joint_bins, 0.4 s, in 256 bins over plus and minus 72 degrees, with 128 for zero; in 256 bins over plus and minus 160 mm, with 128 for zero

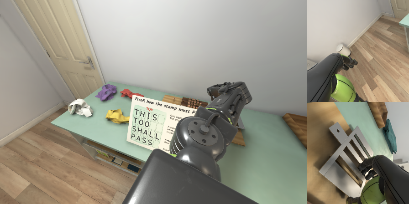R joints 94 110 -140 44 92 -84 99, -110 -734 36, -3 37 -93, -98 -17 -4, 62, tips 15 10 124, 21 86 125, 4 88 125, -13 81 121, -28 82 109. L joints 90 52 -56 100 69 -97 40, 524 267 374, 0 0 -100, -100 0 0, 96, tips 15 12 123, 21 -106 124, 4 -106 125, -13 -107 122, -28 -104 102. Torso joints 455. Base. Head -60 40. Camera 62 -76 614, 38 -66 -65, -87 -50 0

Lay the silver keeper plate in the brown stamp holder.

125 129 132 129 127 127 128 126 128 128 128 128 128 128 128 128 128 128 128 128 128 128 128 128 128 128 128 128 128 128 255 128 128 128 128 128 128 128 128 128 128 128 128 128 128 128 128 128 128 128 128 128
